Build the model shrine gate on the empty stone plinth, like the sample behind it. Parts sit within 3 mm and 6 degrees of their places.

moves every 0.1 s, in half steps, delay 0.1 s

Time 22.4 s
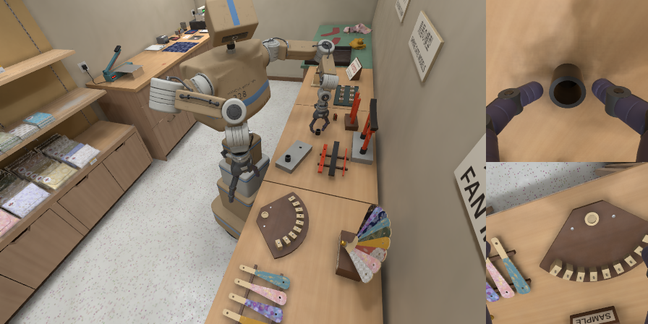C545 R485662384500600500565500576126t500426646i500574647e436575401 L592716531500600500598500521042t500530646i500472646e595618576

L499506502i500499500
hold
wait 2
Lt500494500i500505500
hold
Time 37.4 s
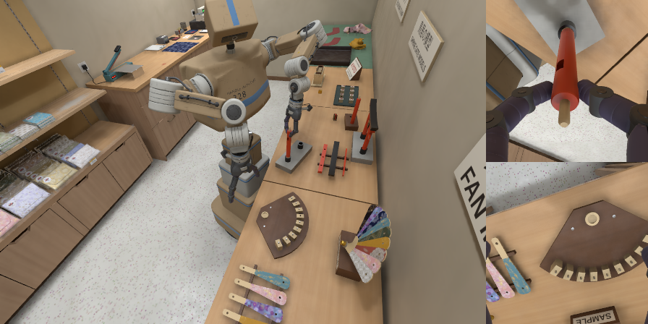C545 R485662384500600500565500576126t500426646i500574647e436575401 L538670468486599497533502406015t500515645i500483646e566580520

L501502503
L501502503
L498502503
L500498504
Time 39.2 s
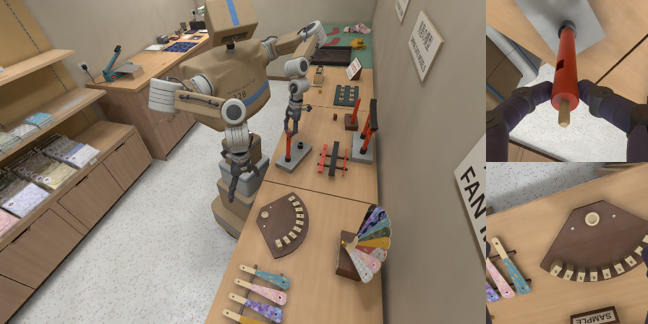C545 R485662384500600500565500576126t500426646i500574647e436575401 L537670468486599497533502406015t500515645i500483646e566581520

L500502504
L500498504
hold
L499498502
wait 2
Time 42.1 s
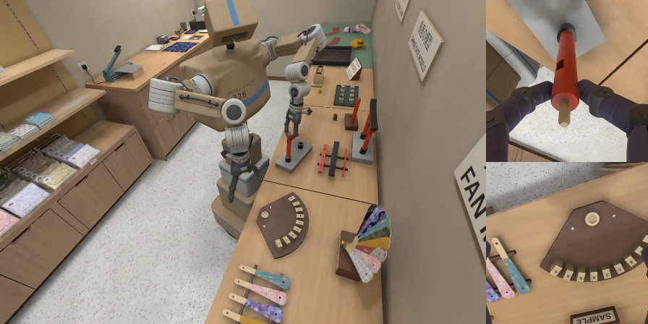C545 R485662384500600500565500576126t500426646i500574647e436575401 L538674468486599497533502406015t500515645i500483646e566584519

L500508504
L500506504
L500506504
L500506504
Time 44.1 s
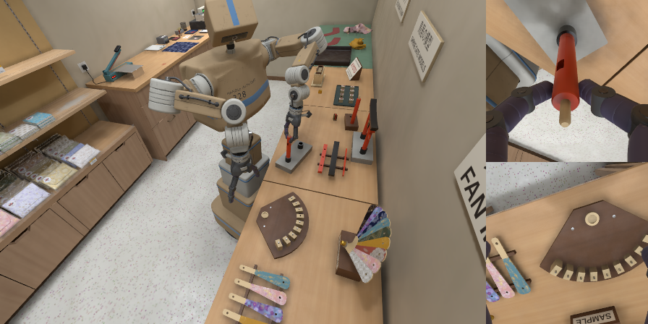C545 R485662384500600500565500576126t500426646i500574647e436575401 L538678468486599497533502406018t500517646i500482646e566586518

Lt500518500i500482500
Lt500513500i500488500
hold
hold
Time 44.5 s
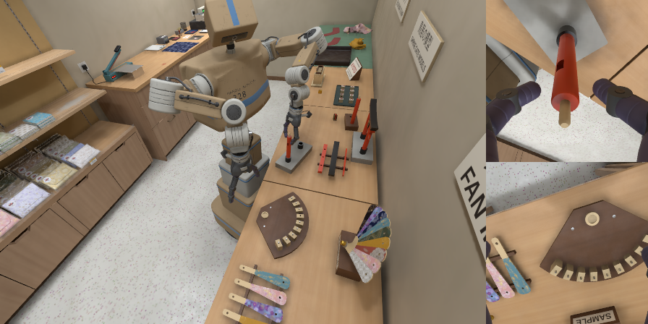C545 R485662384500600500565500576126t500426646i500574647e436575401 L538678468486599497533502406049t500533646i500467647e566586518

hold
L501488505
L505472507
L523466520500498500500
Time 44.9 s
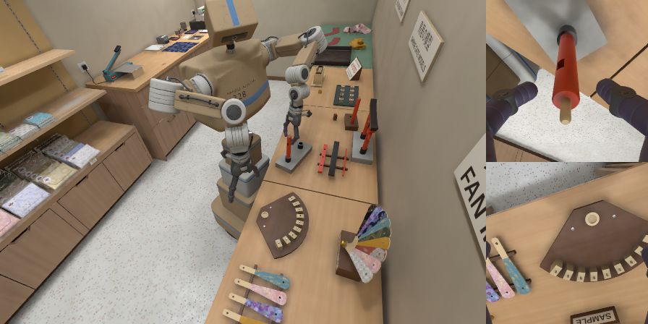C545 R485662384500600500565500576126t500426646i500574647e436575401 L538677468486599497533502406050t500533646i500467646e566586518

L546468536500494500500
L570472554500484500500
L590474568500474500500
L598478575500464500500
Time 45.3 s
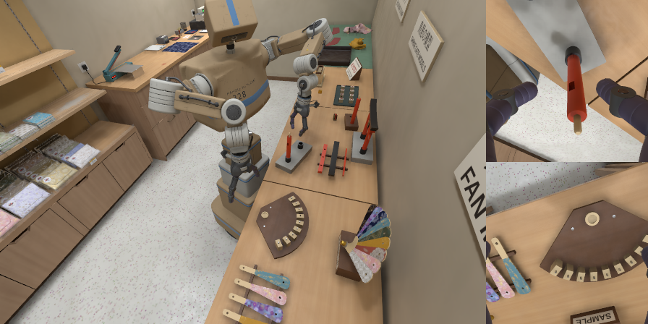C545 R485662384500600500565500576126t500426646i500574647e436575401 L550670477487599495541501409050t500533646i500467646e574581527

L599480577500456500500
L601480581500450500500e544494597
L601482581500448500500e533494595
L602480579501448498500
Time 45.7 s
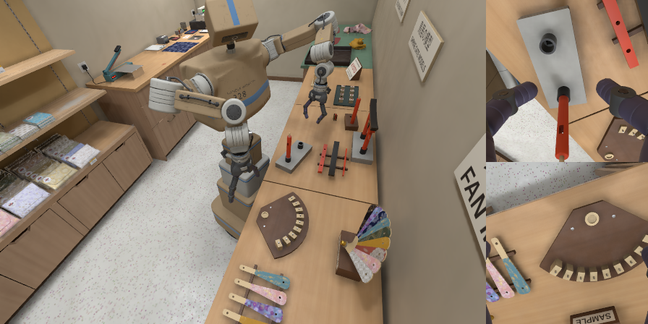C545 R485662384500600500565500576126t500426646i500574647e436575401 L569667491488599491565501424050t500533646i500467646e586580549

L600482578503450499500
L600482578503450499500
L603482578501450498500
L600482576501452498500
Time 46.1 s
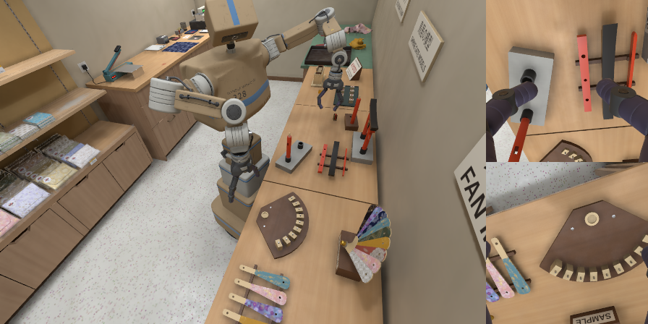C545 R485662384500600500565500576126t500426646i500574647e436575401 L592663507492599488589501455050t500533646i500467646e591580569

L600480578501450498500
L599482577501450498500e496500535
L600482576501450498500
L601484574501454498500
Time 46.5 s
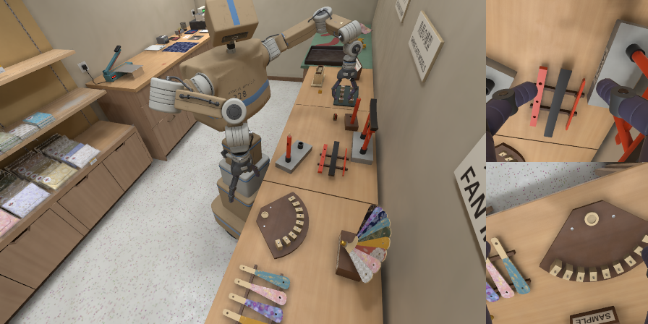C545 R485662384500600500565500576126t500426646i500574647e436575401 L614660524497599486600502491050t500533646i500467646e591581581

L602488572502456497500
L592500564502466497500
L578510554502480497500
L555520536502490497500
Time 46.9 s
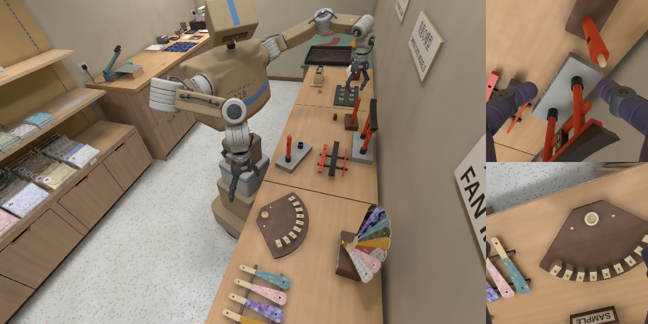C545 R485661384500600500565500576126t500426646i500574647e436575401 L638659541501599486597502524050t500533646i500467646e591583581

L529524517
L511518504501500498500
hold
hold
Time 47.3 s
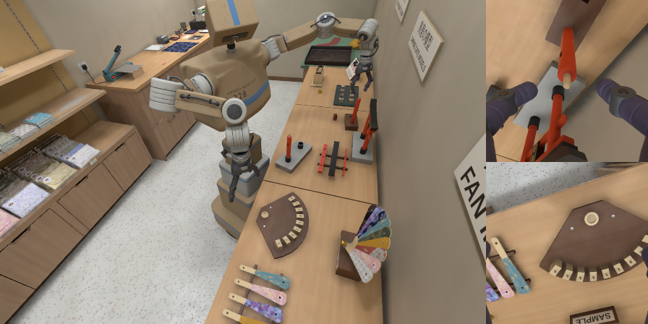C545 R486662384500600500565500576126t500426646i500574647e436575401 L645663545502599487596501527050t500533646i500467646e593587576

hold
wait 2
L496498500
L494498499
L494498499
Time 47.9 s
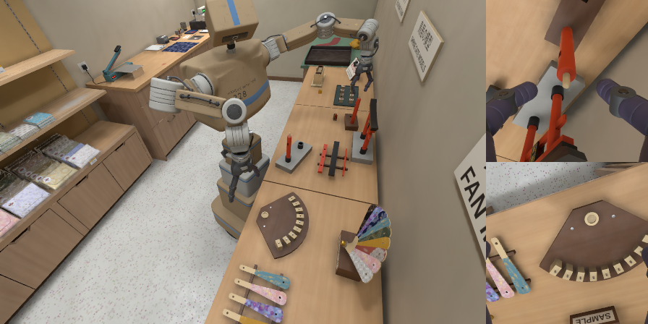C545 R485662384500600500565500576126t500426646i500574647e436575401 L645663544503599487596501527050t500533646i500467646e593587576

hold
hold
L497514498t500496500i500504500
L497534494i500505500
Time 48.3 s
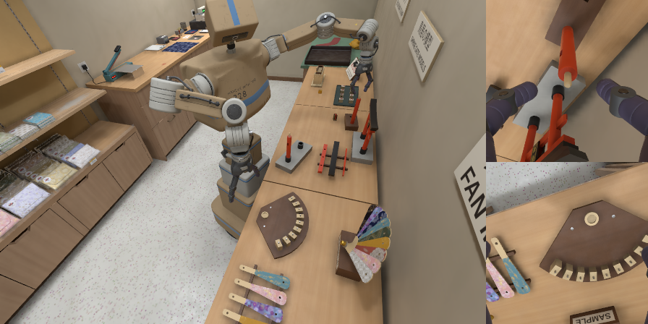C545 R485662384500600500565500576126t500426646i500574647e436575401 L645663544503599487596501527050t500533646i500467646e593587576

L500548493499500497500t500496500
L500554493t500496500i500505500
L498544496t500496500i500505500
L497526498t500496500
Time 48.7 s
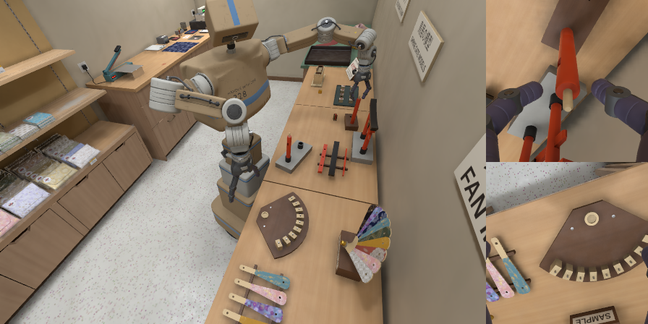C545 R485662384500600500565500576126t500426646i500574647e436575401 L645675542504599487596500527040t500528646i500472646e594592577

L497510498t500496500i500505500
Lt500496500i500505500
Lt500496500
L496498502t500496500i500504500
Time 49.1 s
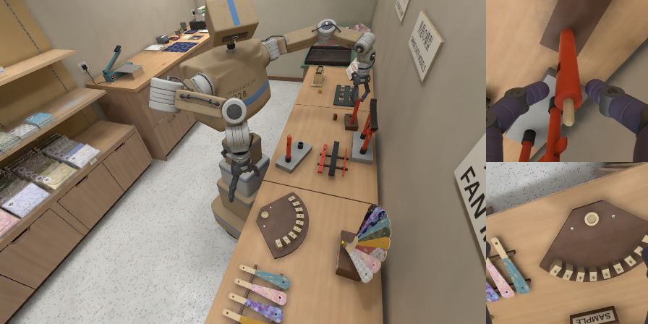C545 R485661384500600500565500576126t500426646i500574647e436575401 L645677542504599487596500527029t500523646i500478646e595594577

Lt500496500i500504500
Lt500496500i500504500
Lt500496500i500504500
L497494501t500496500i500504500
L497478501t500497499i500505498
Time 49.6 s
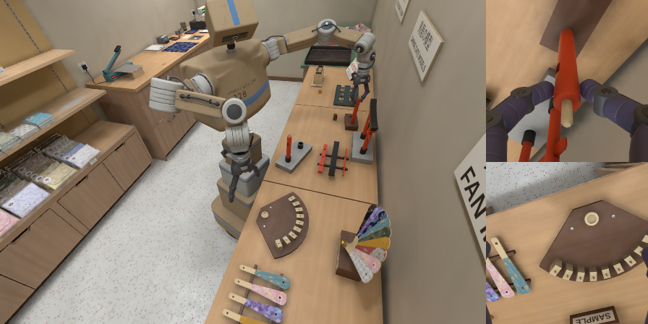C545 R485662384500600500565500576126t500426646i500574647e436575401 L645678542504599487596500527021t500519646i500482646e595594577

L496460500t500489495i500518492
L493448500t500481491i500530485
L488448497t500478489i500532482
L468456484500496500500i500532483
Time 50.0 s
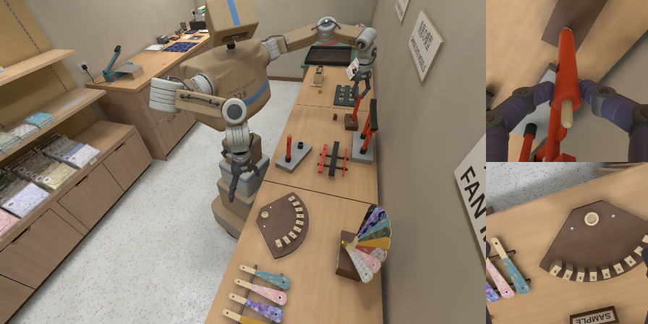C545 R486662384500600500565500576126t500426646i500574647e436575401 L645671542504599486596500527016t500516645i500484646e594591577

L442466469500490500500
L415472456500478500500
L397474446499466502500e492480518
L387476440499456502500e489468498
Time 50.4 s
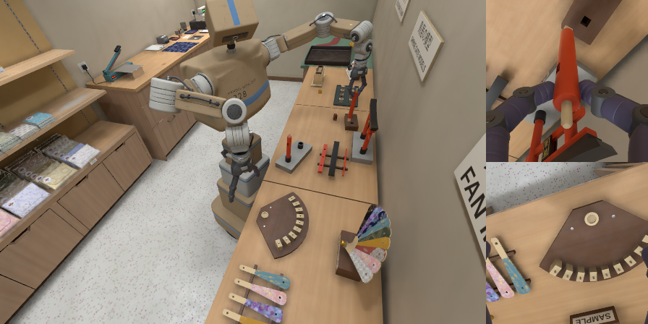C545 R485662384500600500565500576126t500426646i500574647e436575401 L637664537505599487595499532015t500516645i500484646e592587583

L385480436499452502500e491466479
L385482436499450502500e491462460
L385482436498452503500e489460443
L385482439500452504500e484456428
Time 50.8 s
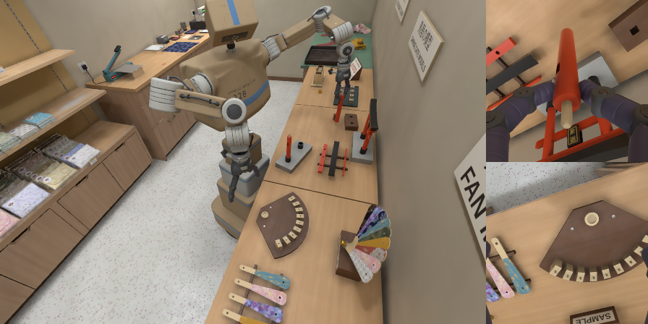C545 R485661384500600500565500576126t500426646i500574647e436575401 L610659522511599489576499565015t500516645i500484646e590579581

L384482438501450503500e478458414
L386484437499450502500e468456408
L385486436499450502500e458458400
L385490439498452503500e455470398
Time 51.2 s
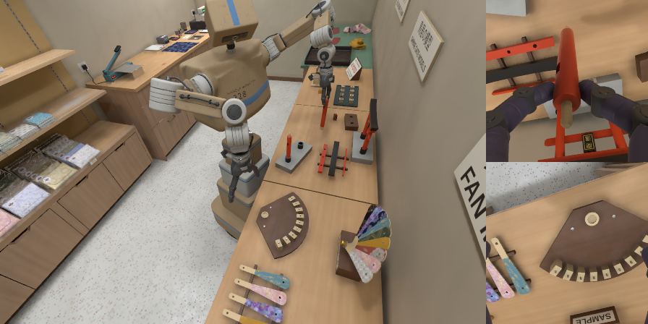C545 R485662384500600500565500576126t500426646i500574647e436575401 L589656511513599493552499585015t500516645i500484646e585570564

L392498443498458503500
L406510451499470502500
L429522464499482502500
L456528480
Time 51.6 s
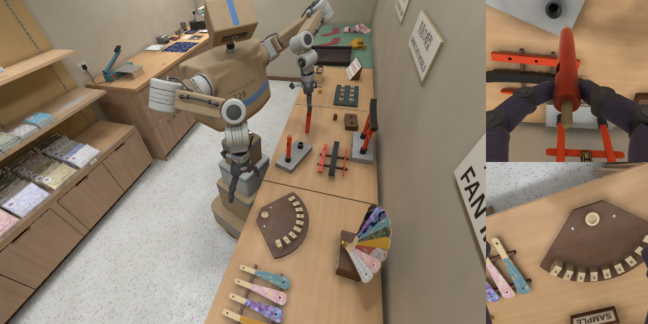C545 R485662384500600500565500576126t500426646i500574647e436575401 L564656496515599497520500598015t500516645i500484646e575566543

L482528492
L497516501499498502500
L501504503
hold
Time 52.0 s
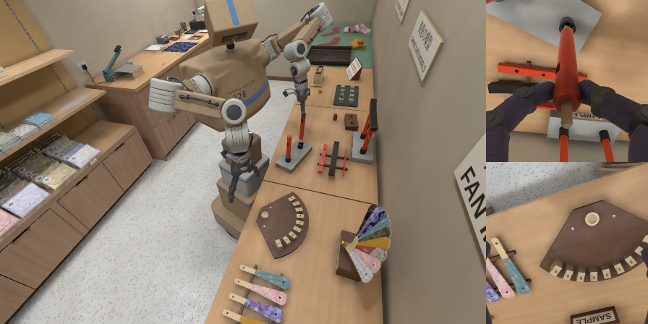C545 R485662384500600500565500576126t500426646i500574647e436575401 L558662493514599498516500599015t500516645i500484646e573569536

L498498503
hold
hold
L501498505
L503498506
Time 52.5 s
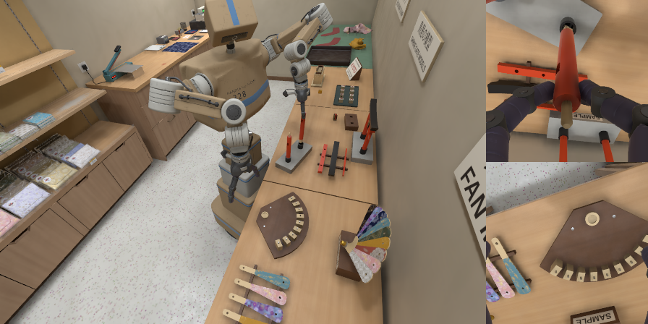C545 R485662384500600500565500576126t500426646i500574647e436575401 L558662493514599498516500599015t500516645i500484646e573569536

hold
L500498504
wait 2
L500510504
L499522506
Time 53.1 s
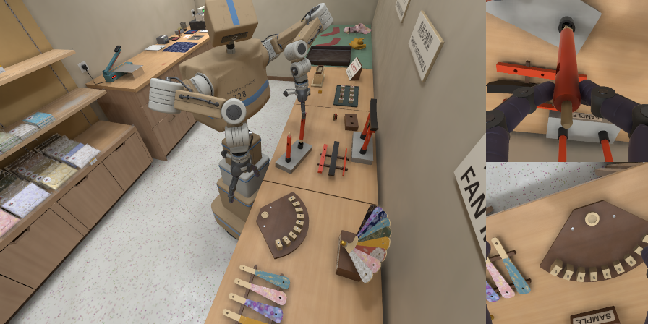C545 R485662384500600500565500576126t500426646i500574647e436575401 L558662493514599498516500599015t500516645i500484646e574569537

L498526503498500499500
L498524503
L500520504
L500516504e501508494
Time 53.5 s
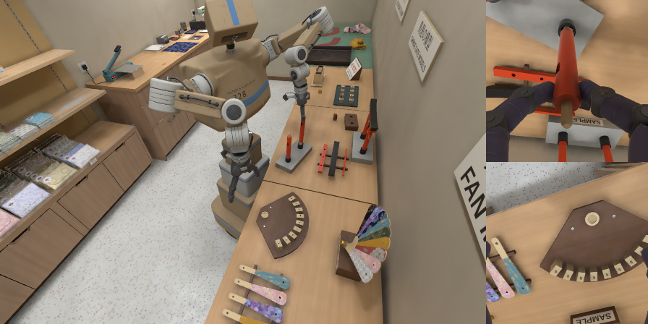C545 R485662384500600500565500576126t500426646i500574647e436575401 L558667493514599497516500599015t500516645i500484646e575573535

L498508503
hold
hold
hold
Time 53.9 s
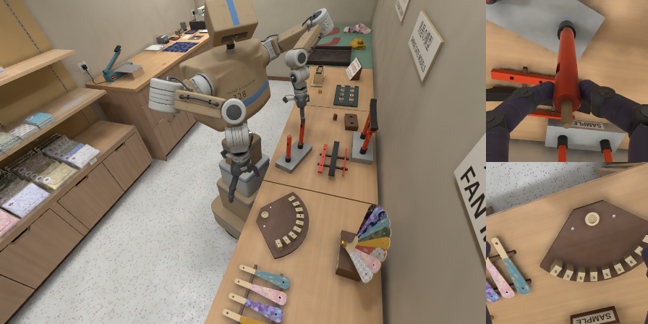C545 R485662384500600500565500576126t500426646i500574647e436575401 L558670494514599497516501599015t500516645i500484646e575574534

L501498503
hold
L499500502
L499502502
hold
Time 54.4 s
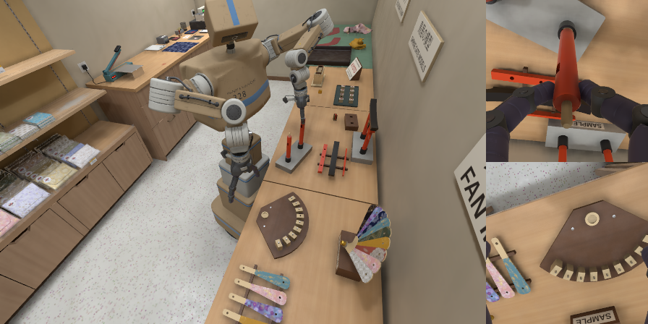C545 R485662384500600500565500576126t500426646i500574647e436575401 L558670493514599497516501599015t500516645i500484646e575574534

L500500504
L500502504
hold
L499502502
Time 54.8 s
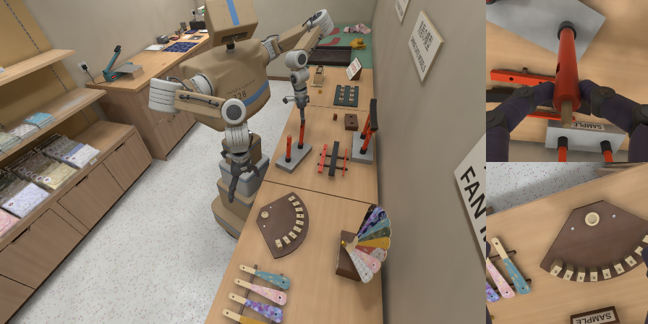C545 R485662384500600500565500576126t500426646i500574647e436575401 L558671493514599497516501599015t500516645i500484646e575574534

L499506502
L500510504
L500510504
L501508503
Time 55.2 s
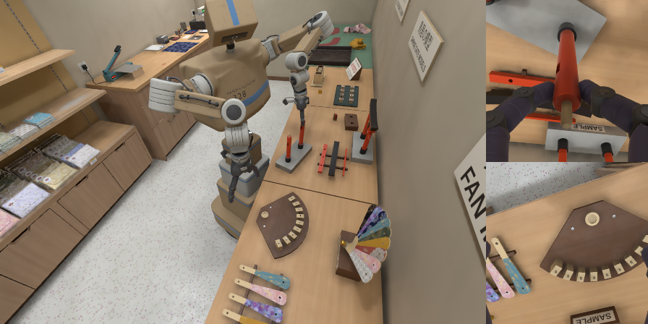C545 R485662384500600500565500576126t500426646i500574647e436575401 L558673493514599497516501599015t500516645i500484646e575576533

L501508503
L500510504
L498510503
L498508503
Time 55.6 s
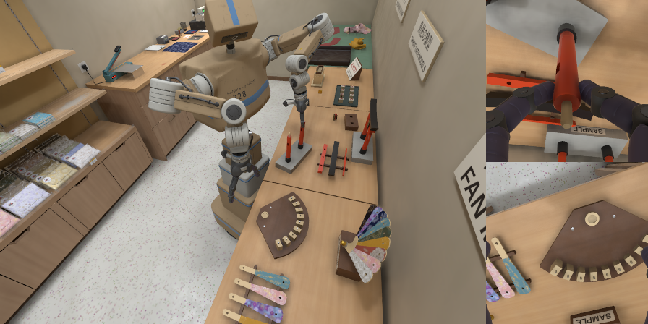C545 R485662384500600500565500576126t500426646i500574647e436575401 L558676493514599497516501599015t500516645i500484646e576577532

L499506502
L501506503
L500506504
L498504503
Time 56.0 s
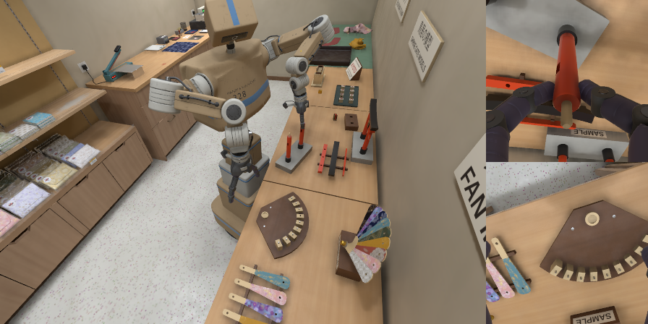C545 R485662384500600500565500576126t500426646i500574647e436575401 L559678493514599497516501599015t500516645i500484646e576579531

hold
L501498503
hold
L500498504
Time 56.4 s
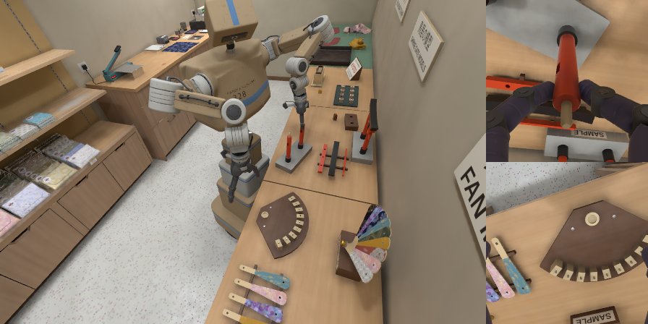C545 R485662384500600500565500576126t500426646i500574647e436575401 L558678493514599497516501599015t500516645i500484646e576579531

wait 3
Lt500487495i500520492
Lt500498499i500504499
Lt500502500i500498500
Lt500504500i500496500
Lt500506500i500493500
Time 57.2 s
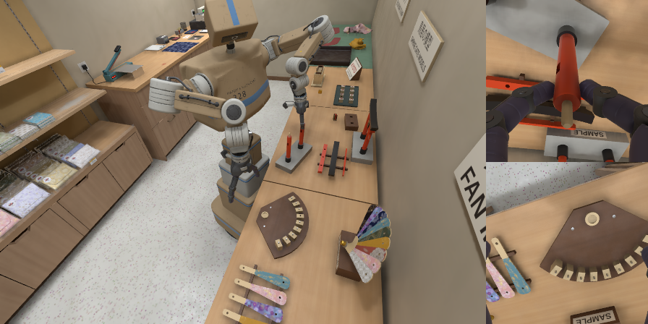C545 R485662384500600500565500576126t500426646i500574647e436575401 L558678493514599497516501599019t500518645i500482646e576579531

Lt500508500i500492500
Lt500505501
Lt500503501i500497501
L499492502
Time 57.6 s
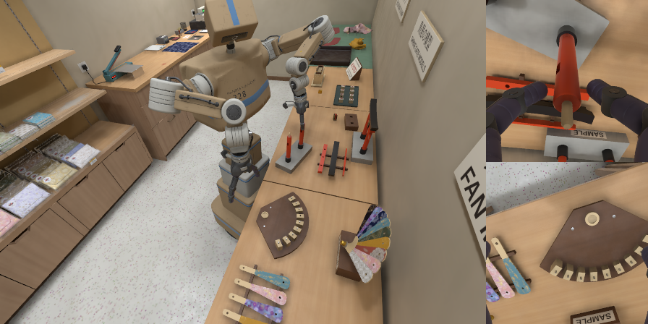C545 R485662384500600500565500576126t500426646i500574647e436575401 L558678493514599497516501599034t500525646i500475646e576579531

L499478502
L506468501500498500500
L530468496500490500500
L556476491499476497500
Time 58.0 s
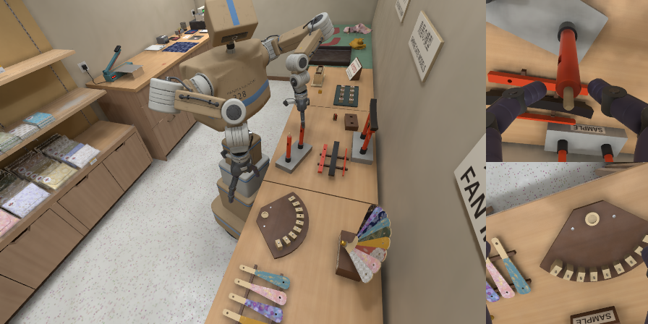C545 R485662384500600500565500576126t500426646i500574647e436575401 L559674493514599497515501599035t500526646i500475647e576577532

L578484485500458496500
L588490491501446494500
L593492512500440493500
L586492535501438491500e513504517
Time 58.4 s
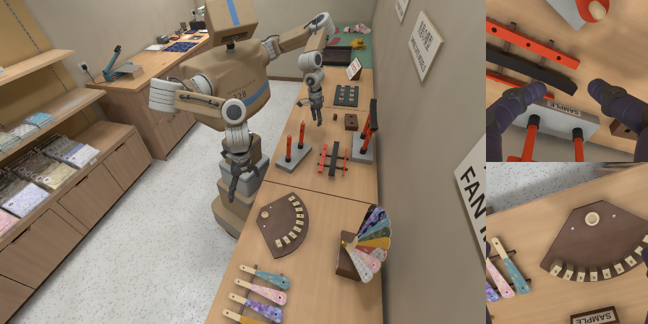C545 R485662384500600500565500576126t500426646i500574647e436575401 L577671490517598503482500598035t500526646i500475647e578577534

L579492559502438492500e517502526
L568492571504442493500e514494531
L554494570503452495500e512490532
L540494562502464497500e513494530
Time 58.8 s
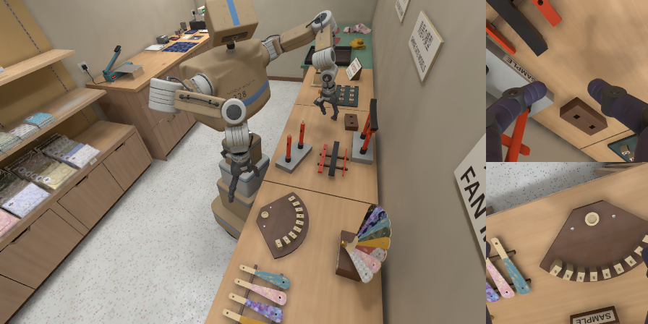C545 R485662384500600500565500576126t500426646i500574647e436575401 L593669503518597513441500581035t500526646i500475647e581577541

L526496547501480498500
L517496531
L507498516501498498500
hold
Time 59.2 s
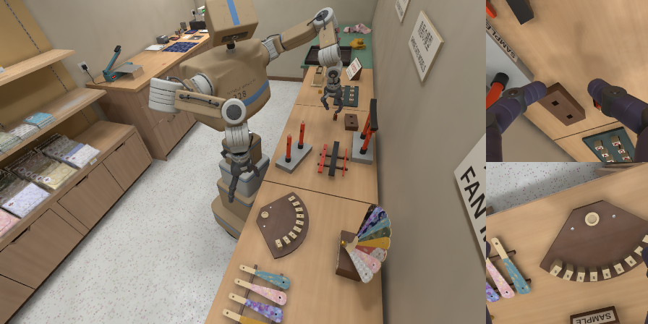C545 R485662384500600500565500576126t500426646i500574647e436575401 L599669511517597516431500572035t500526646i500475647e584576548

L496498502
hold
B500498499
B500492497
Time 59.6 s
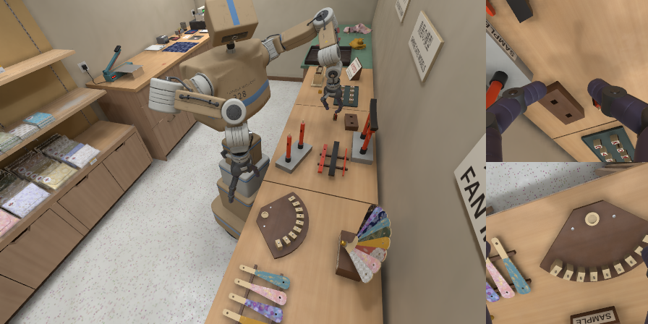C545 R485662384500600500565500576126t500426646i500574647e436575401 L599669511518597517431500572035t500526646i500475647e584576548

B501482493
B501471488
B501461483
B501452480
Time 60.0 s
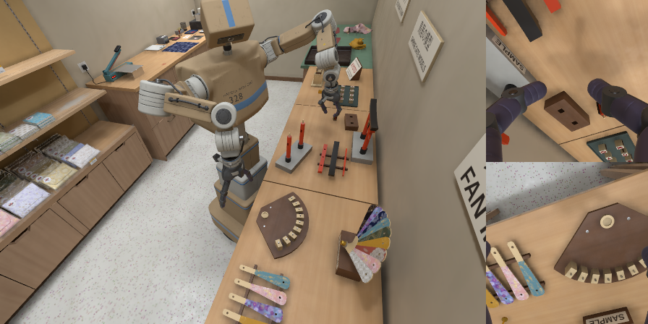C545 R476661377500600500567500574126t500426646i500574647e428575396 L593669501518597516433500574035t500526646i500475647e580576539

B502444477
B502439474
B501435472
B501434472
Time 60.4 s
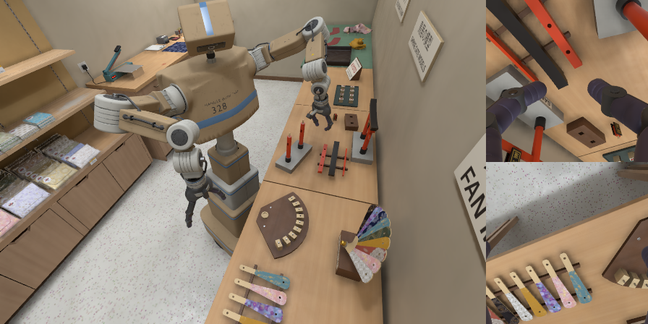C545 R449662357500600500572500569126t500426646i500574647e405575381 L575669473519597515438500579035t500526646i500475647e566576514

B502433472
B502434473
B501438474
B501444476
